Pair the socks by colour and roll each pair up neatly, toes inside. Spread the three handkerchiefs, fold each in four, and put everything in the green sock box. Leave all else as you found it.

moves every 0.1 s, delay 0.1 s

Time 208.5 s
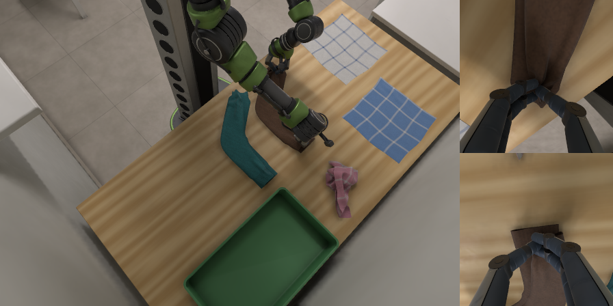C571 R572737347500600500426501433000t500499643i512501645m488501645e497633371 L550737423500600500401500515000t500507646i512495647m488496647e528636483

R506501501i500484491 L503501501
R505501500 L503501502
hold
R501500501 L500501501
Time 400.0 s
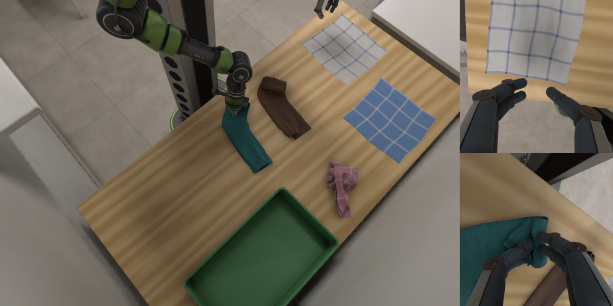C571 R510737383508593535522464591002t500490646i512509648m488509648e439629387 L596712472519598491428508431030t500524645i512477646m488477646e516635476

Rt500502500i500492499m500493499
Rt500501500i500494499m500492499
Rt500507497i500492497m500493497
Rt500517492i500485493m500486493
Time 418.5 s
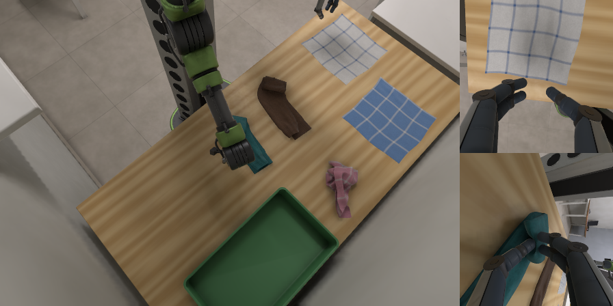C571 R507732350495559581497419558003t500489646i512510646m488510646e478636378 L596712472519598491428508431030t500524645i512477646m488477646e516635476

hold
hold
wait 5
R500500501499500499500
R500501502498501499500
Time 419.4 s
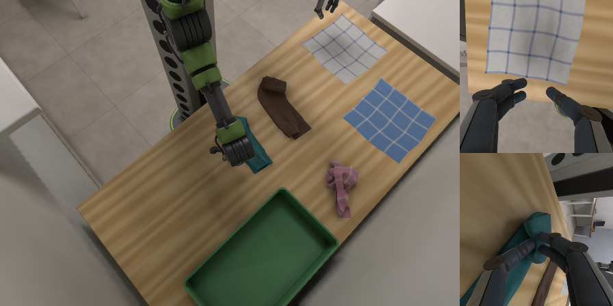C571 R507732350495562579497421562003t500490646i512510646m488510646e476636381 L596712472519598491428508431030t500524645i512477646m488477646e516635476

R500501504496502499500
R499501506495502500500
R499501508495503500500
R498501509495504500500
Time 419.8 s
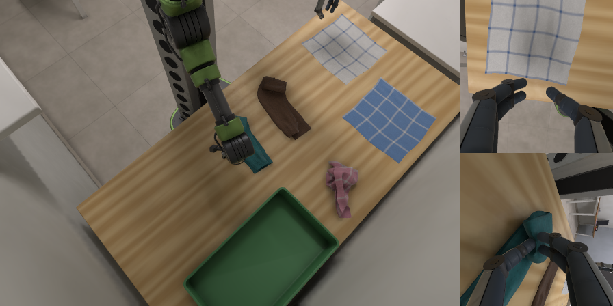C571 R507733351497565576497424565003t500490646i512510646m488510646e474636385 L596712472519598491428508431030t500524645i512477646m488477646e516635476

R498500511496506499500
R498500513497506499500
R498499515498507500500
R498499516498507500500
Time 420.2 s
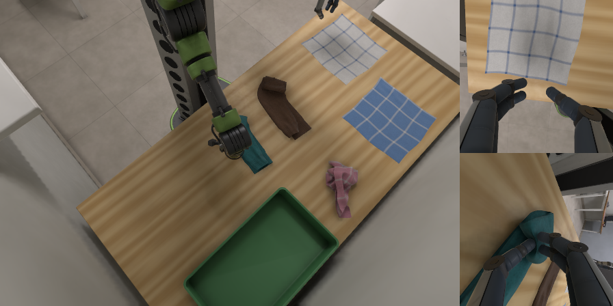C571 R507733354501568573501427568003t500490646i512510646m488510646e472636390 L596712472519598491428508431030t500524645i512477646m488477646e516635476

R498499516499507500500
R499499515499506500500
R499499513500505500500
R500499510500504500500
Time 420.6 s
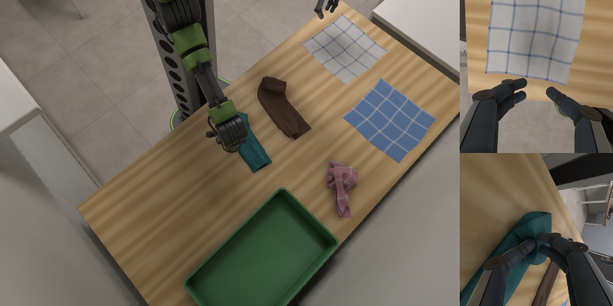C571 R507733359507569572506428569003t500490646i512510646m488510646e468635395 L596712472519598491428508431030t500524645i512477646m488477646e516635476

R499499506
hold
hold
hold
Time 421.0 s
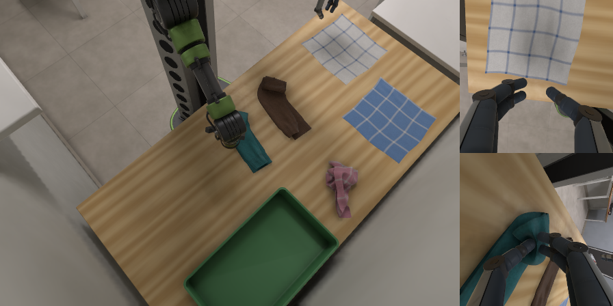C571 R507733362510569571509428569002t500490645i512509646m488509646e467635397 L596712472519598491428508431030t500524645i512477646m488477646e516635476

Rt500506497i500495498m500495498
Rt500514493i500489496m500489496
Rt500521488i500483492m500483492
Rt500523486i500482491m500482491
Rt500522488
Rt500521488
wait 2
R500499500502500500500
R499498499504500499500
R499497497507500499500
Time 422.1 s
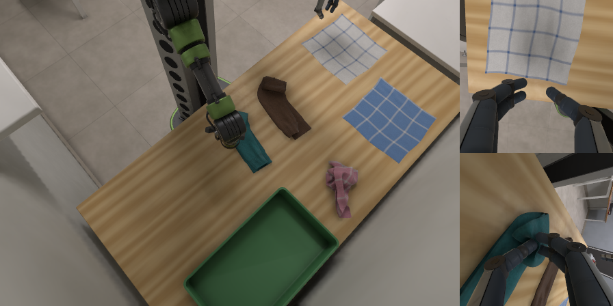C571 R507733362509569572509428569000t500493644i512507645m488507645e467635397 L596712472519598491428508431030t500524645i512477646m488477646e516635476

R499496496509500499500
R499495496510500499500
R499494497511500499500
R499494498512501498500
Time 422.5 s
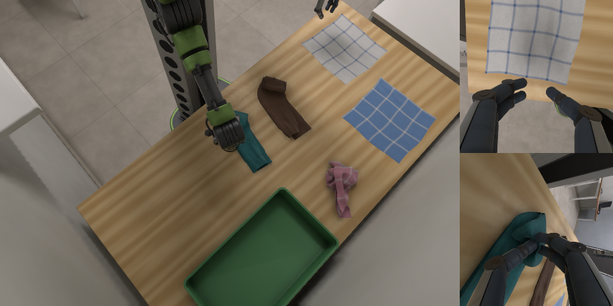C571 R507731361510562578508422562000t500493644i512507645m488507645e470636393 L596712472519598491428508431030t500524645i512477646m488477646e516635476

R499494499513501498500
R499495500513501498500
R499494501512501498500
R499494501512501498500
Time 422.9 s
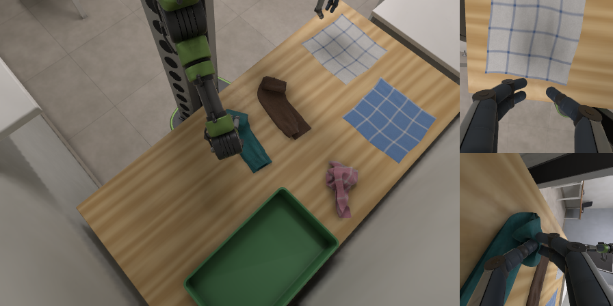C571 R507729361513550586507413549000t500493644i512507645m488507645e474636386 L596712472519598491428508431030t500524645i512477646m488477646e516635476

R499494503512501498500
R500494504512501499500
R500495506512502499500
R500495511512503498500
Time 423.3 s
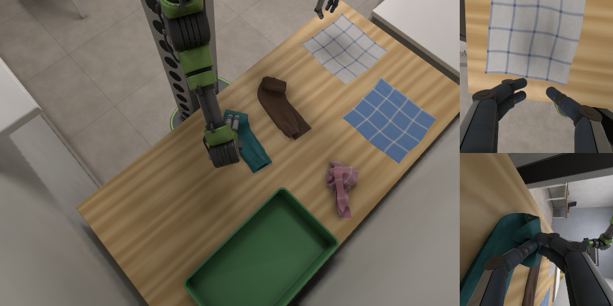C571 R507727362515535592505406535000t500493644i512507645m488507645e477636378 L596712472519598491428508431030t500524645i512477646m488477646e516635476

R501495516511503498500
R502496522509503498500
R503498525506502499500
R502500524504502499500
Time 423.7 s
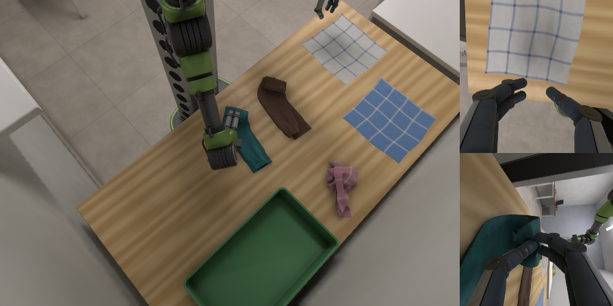C571 R508725366519524595504403524000t500493643i512507645m488507645e477636377 L596712472519598491428508431030t500524645i512477646m488477646e516635476

R501502519
hold
R500501505
hold
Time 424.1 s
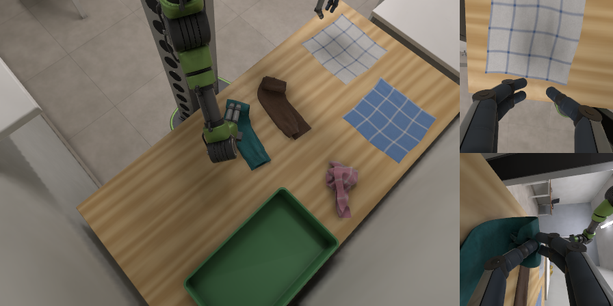C571 R508725373520521596504402520000t500493643i512507645m488507645e476636380 L596712472519598491428508431030t500524645i512477646m488477646e516635476

hold
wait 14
R499503498498500501500
R498506496496499501500
R498507493494498502500
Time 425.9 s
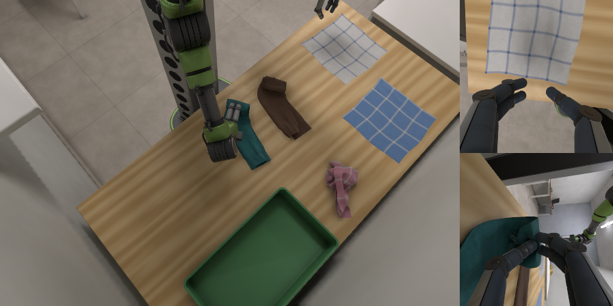C571 R508726372520522595504402521000t500493643i512507645m488507645e476636380 L596712472519598491428508431030t500524645i512477646m488477646e516635476

R498506491492497502500
R499504489490497502500
R499503489489496501500
R499502489489496501500
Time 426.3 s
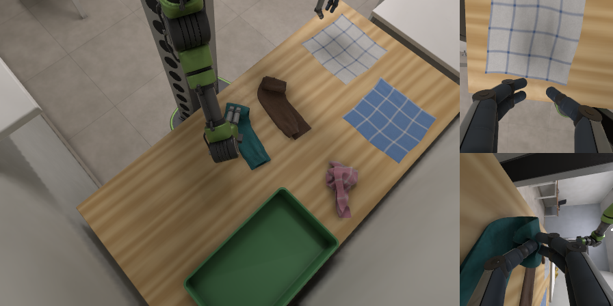C571 R508728370517530594506404529000t500493643i512507645m488507645e476636381 L596712472519598491428508431030t500524645i512477646m488477646e516635476

R499502490489496501500
R499503491489497502500
R499503492489497502500
R499503492489498501500
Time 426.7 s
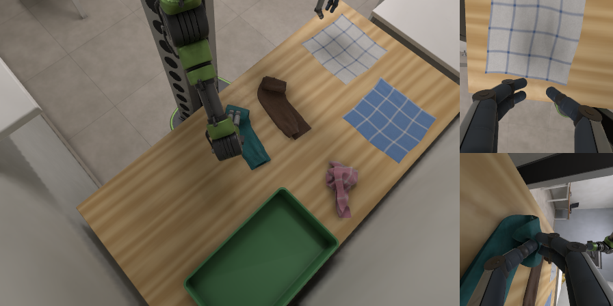C571 R508730365512543589506410543000t500493643i512507645m488507645e474636385 L596712472519598491428508431030t500524645i512477646m488477646e516635476

R499502494489498501500
R499502495491498501500
R500501497493498501500
hold
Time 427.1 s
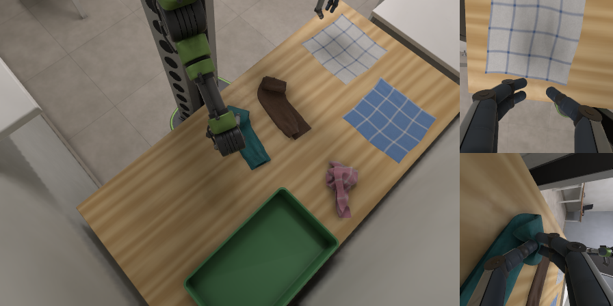C571 R508731363509553584506415553000t500493643i512507645m488507645e472636389 L596712472519598491428508431030t500524645i512477646m488477646e516635476

R500500499
hold
hold
hold
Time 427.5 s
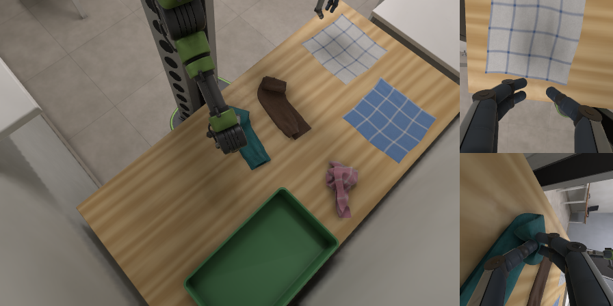C571 R508731363508556583506417556000t500493643i512507645m488507645e472636389 L596712472519598491428508431030t500524645i512477646m488477646e516635476

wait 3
R500500500499498500500
R502500499499497500500
R504500497498494499500
R505500496498493499500
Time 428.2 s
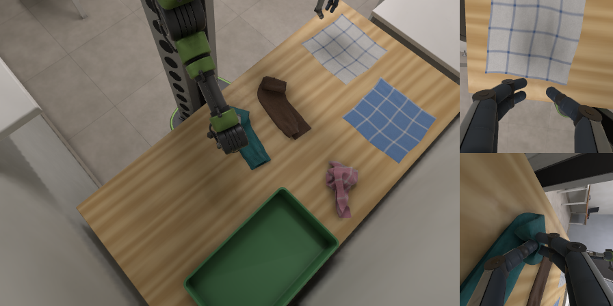C571 R508731362506556582505417556000t500493643i512507645m488507645e472636389 L596712472519598491428508431030t500524645i512477646m488477646e516635476

R506501495498491499500
R507501495498491500500
R507501495497490500500
R508500495497490500500
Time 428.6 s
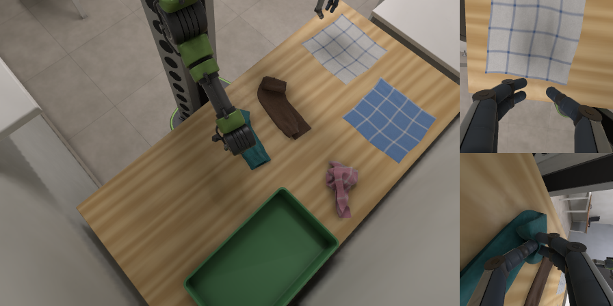C571 R510732361498558581498419558000t500494643i512507645m488507645e473636387 L596712472519598491428508431030t500524645i512477646m488477646e516635476

R507501496497490499500
R507501497496491499500
R506501497496491499500
R506501497496492499500
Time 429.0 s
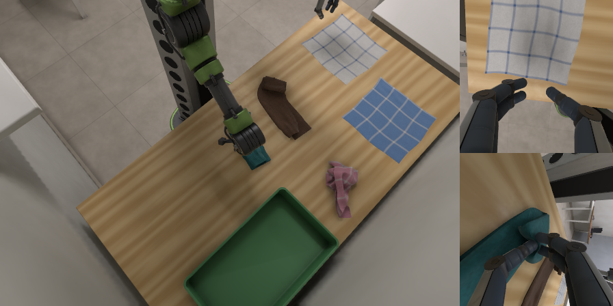C571 R512732359489562578491421561000t500494643i512507645m488507645e474636384 L596712472519598491428508431030t500524645i512477646m488477646e516635476

R505500498497493499500
R504500499498495500500
R502500499499497500500
hold
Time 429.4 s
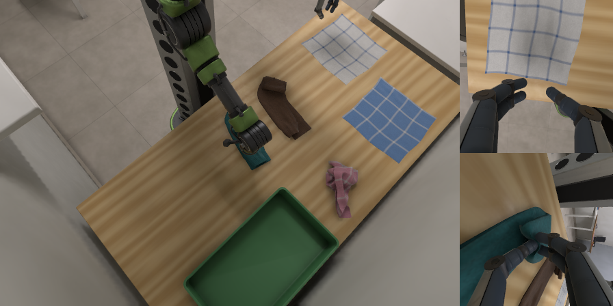C571 R514732358483564575486423563000t500494643i512507645m488507645e475636383 L596712472519598491428508431030t500524645i512477646m488477646e516635476

hold
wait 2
L499500500501497502500t500496500i500503500m500504500
L498500499503494504500i500504500
L497500497506491506500t500496500i500504500m500504500
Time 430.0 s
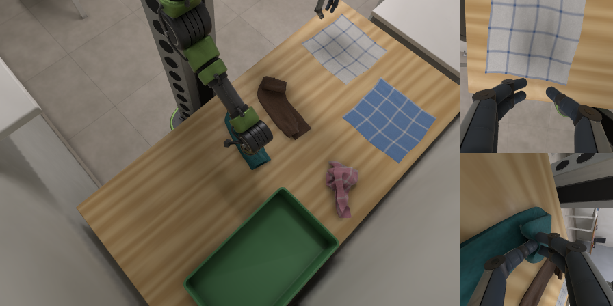C571 R514732358483564575485423563000t500494643i512507645m488507645e475636383 L596712472519598491428507431029t500523645i512477646m488477646e516635477

L497500495508489507500t500496500i500504500m500505500
L496500492509486508500t500498500i500501500m500501500
L495500490509484509500t500491497i500507498m500507498
L494499487509483510500t500498500i500502500m500502500
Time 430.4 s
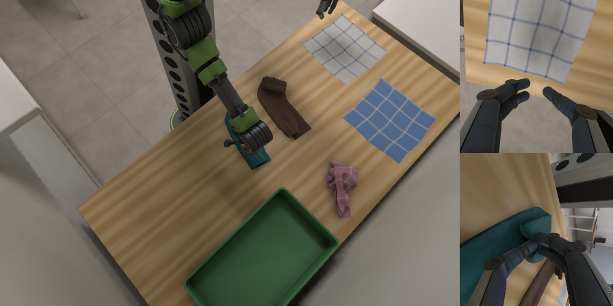C571 R514732358483564575485423563000t500494643i512507645m488507645e475636383 L595713471511599501436508423019t500519645i512482646m488482646e517635478

L494499484509483510500t500492497i500506498m500507498
L494498480509482509500t500501500i500500501m500500501
L493498477508482509500t500503502i500499501m500498501
L492498472507481509500
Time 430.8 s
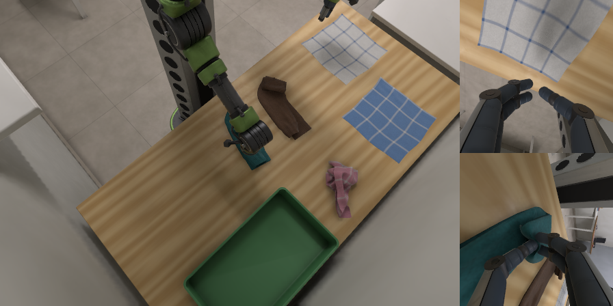C571 R514732358483564575485423563000t500494643i512507645m488507645e475636383 L593713466498599514452511413008t500512643i512486645m488487645e519635480

L490498467507481509500
L488499460506481509500t500501500
L486499455505481509500
L485499451503483509500
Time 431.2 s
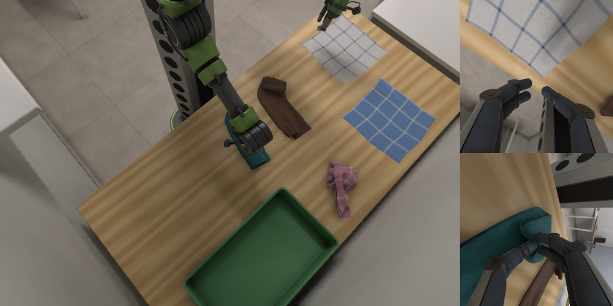C571 R514732358483564575485423563000t500494643i512507645m488507645e475636383 L590712455484596521471516406015t500517646i512485646m488484646e523636481

L483500450501484509500
L483500449500486508500
L481501449499488508500
L481501449498490508500
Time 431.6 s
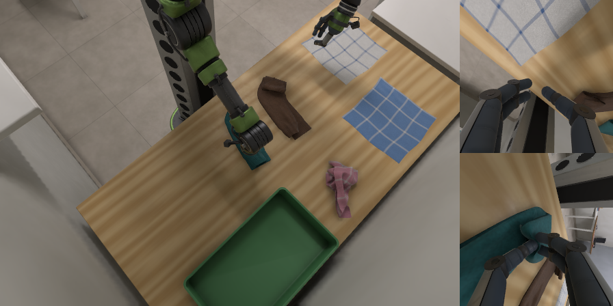C571 R514732358483564575485423563000t500494643i512507645m488507645e475636383 L584712438470593520488517402015t500517645i512485646m488484646e527636480

L479501450497491508500
L478501451496492507500
L477502452496493507500
L476502452495494507500
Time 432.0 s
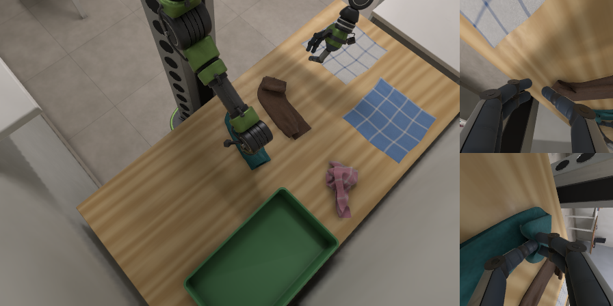C571 R514732358483564575485423563000t500494643i512507645m488507645e475636383 L576713419459590514498514401015t500517645i512485646m488484646e533636477

L475502452495494507500
L473502453495495507500
L473502454494496507500
L471502455494496508500
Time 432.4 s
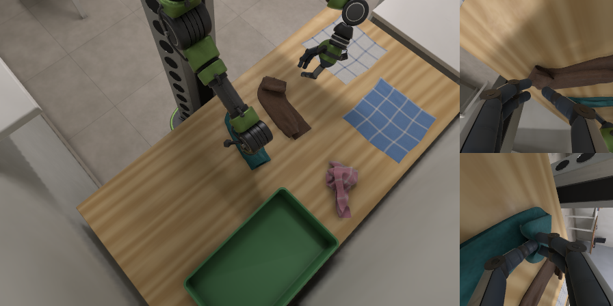C571 R514732358483564575485423563000t500494643i512507645m488507645e475636383 L568713402451587507503509400015t500517645i512485646m488484646e536636473

L470503456494496508500
L468503457494496508500
L467504458494496507500
L464505461494496508500
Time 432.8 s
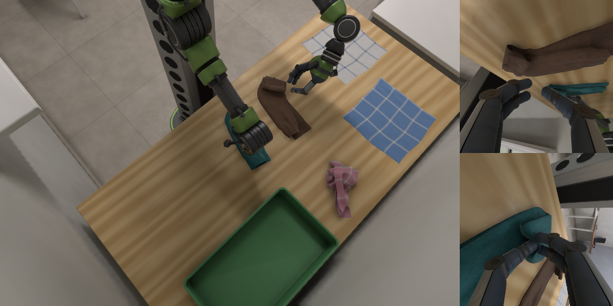C571 R514733358483564575485423563000t500494643i512507645m488507645e475636383 L558714388444583500506504400015t500517645i512485646m488484646e539635469

L462508464495496509500
L459514471495496511500
L458520478495495512500
L459526488497493512500
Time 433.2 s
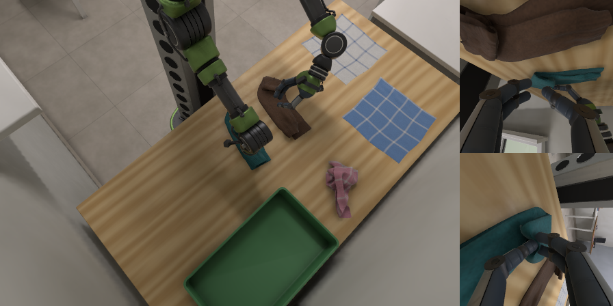C571 R514733358483564575485423563000t500494643i512507645m488507645e475636383 L544718374434575492511499401015t500517645i512485646m488484646e541634461

L463528494498491511500
L470526499500491509500
L478521502500493506500
L487513503500496503500
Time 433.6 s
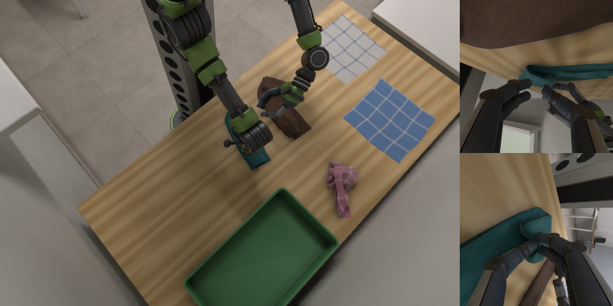C571 R514733358483564575485423563000t500494643i512507645m488507645e475636383 L531727371426566484520500402015t500517645i512485646m488484646e541633455

hold
L498501501500499501500
hold
hold
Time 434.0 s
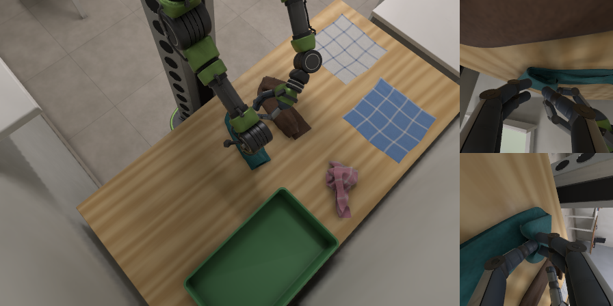C571 R514733358483564575485423563000t500494643i512507645m488507645e475636383 L529729372425564482523500403015t500517645i512485646m488484646e541632454

hold
L500499501
Re498504503 L500498501e497506506
R499498501e496509505 Le494513512
Re494515508 Le492520517
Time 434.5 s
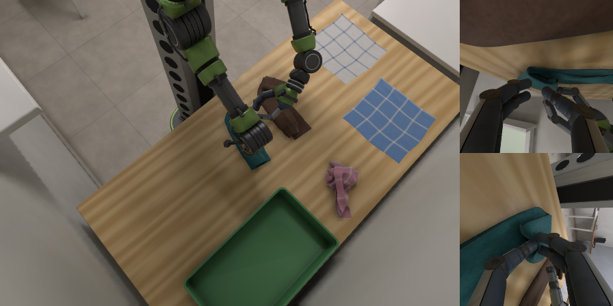C571 R514733358483564575485423563000t500494643i512507645m488507645e475636383 L529729372425564482523500403015t500517645i512485646m488484646e541633455

Re493519509 Le491524519
R500499501e493522509 L499499501e491527520
Re493523508 Le491528519
Re494522507 Le492526517
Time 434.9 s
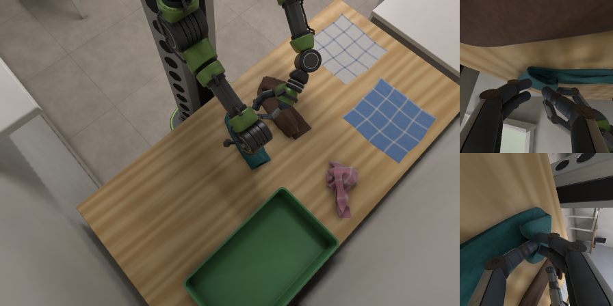C571 R514732358483564575485424563000t500494643i512507645m488507645e473642386 L529729372425564482523500403015t500517645i512485646m488484646e539640461

Re495520506 L499500501e494523514
R499500501e496516505 Le495519510
Re497512503
hold
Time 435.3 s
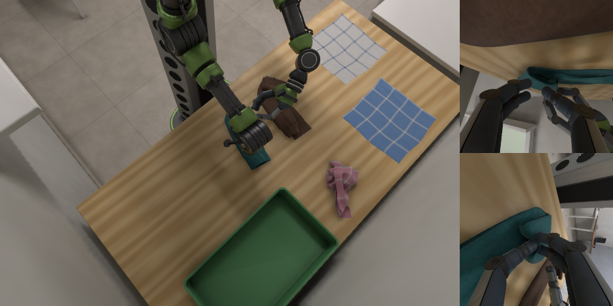C571 R514732358483564575485423563000t500494643i512507645m488507645e470650389 L529729372425564482523500403015t500517645i512485646m488484646e536650467

L500500501
hold
hold
hold
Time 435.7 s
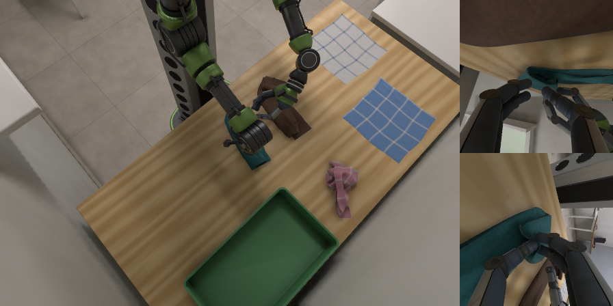C571 R514732358483564575485423563000t500494643i512507645m488507645e470651389 L529729372425564482523500403015t500517645i512485646m488484646e536650467

R500500501 L497499500t500497500i500503500m500503500
L493498499t500495500i500504500m500505500
L489498499i500504500
L486498498t500499500i500501500m500501500
L485498497500500499500t500494498i500505499m500505499
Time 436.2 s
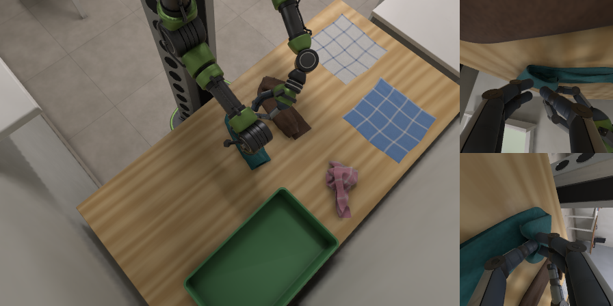C571 R514732358483564575485423562000t500494643i512507645m488507645e470651389 L527729371425564482523500403007t500513645i512488646m488488647e535650467

L484497496t500498500i500502500m500502500
L484498496t500495499i500504499m500504499
L483499496t500501501i500500501m500500501
L484500496
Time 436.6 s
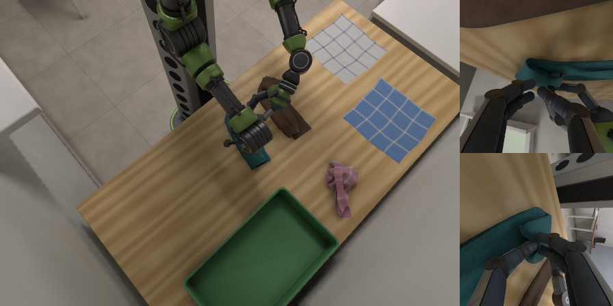C571 R514732358483564575485423563000t500494643i512507645m488507645e470651389 L522728370426565483523500403002t500510645i512491646m488491646e534650468

L484502496499500500500
L486504497
L487507497
L490507497
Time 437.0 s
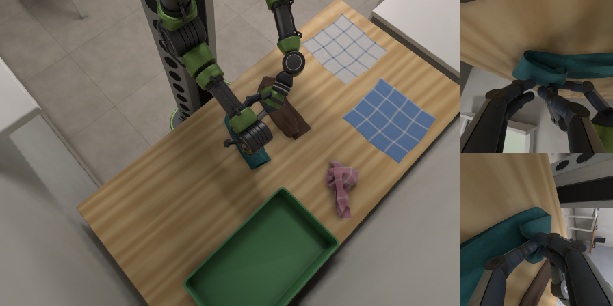C571 R514733358483564575485423563000t500494643i512507645m488507645e470651389 L517729368426564482523500403002t500510645i512490647m488490647e534650467

Rm500484492 L491506497
L493505498t500504502
Lt500506503
Lt500508504
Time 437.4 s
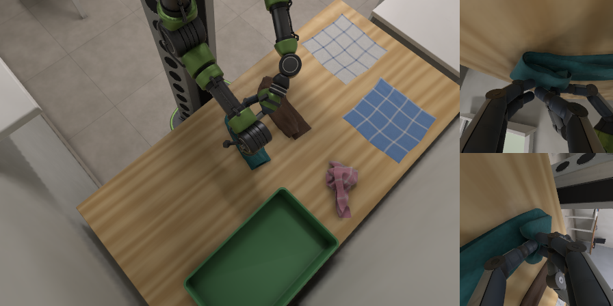C571 R514733357482564575485423562000t500493643i512507645m488506645e470651389 L515731368426564482524500403000t500505643i512490647m488490647e534650467

Lt500510504
Lt500511504
Lt500511504
R501499503t500517490i500486493m500487493 L497500500t500512504
Rt500505496i500497497m500498497 L499501501t500513504
R500499502t500491501i500509501m500510501 L500502501
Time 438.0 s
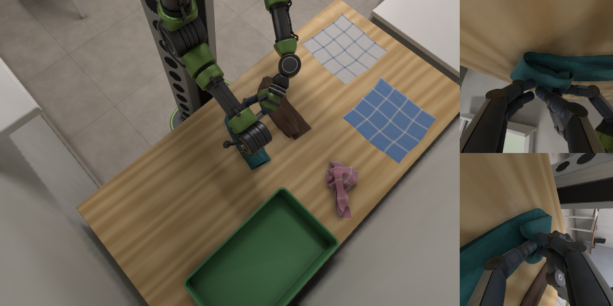C571 R514733357483564575485423562000t500492643i512507645m488506645e471651389 L515731368426564481524499403001t500509645i512490647m488490647e534650467

R500499500t500486502i500513501m500514502 L500504500t500511503
R499500498t500486503i500513502m500517504
R500500496i500507501m500519504 L498503498
R500499494t500498500m500520504
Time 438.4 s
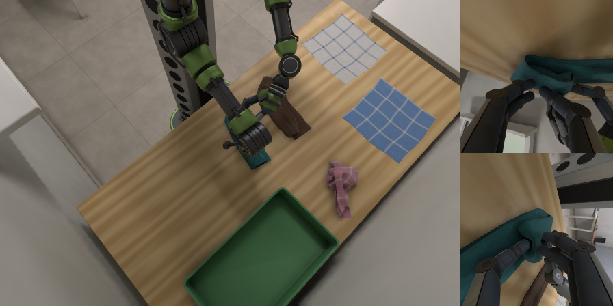C571 R514733356483564575485423563020t500478646i512520647m488511644e471651388 L515732368426564482524499403006t500514646i512491647m488490647e534650466

R501498491m500519504 L496501497t500505502
R501497488t500501500m500517504
R501496485 Lt500503501
R501493481498500500500 Lt500501500
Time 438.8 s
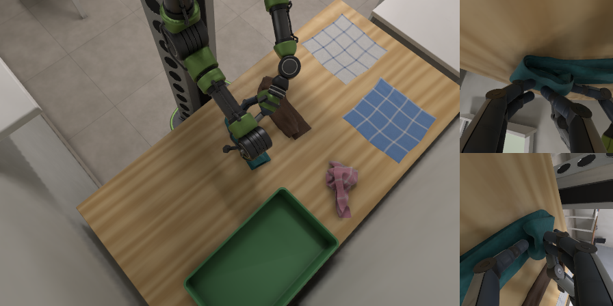C571 R514732352483564575485423562028t500479646i512520647m488528648e473651386 L514733367426564482524500403009t500517648i512491647m488490647e534650465

R500489478495500499500m500499500 Lt500498499i500500499
R499485476492500498500m500492499 Lt500495498
R499480475490501498500m500490498 L499499501t500495499
R498478477490500498500 Lt500496499
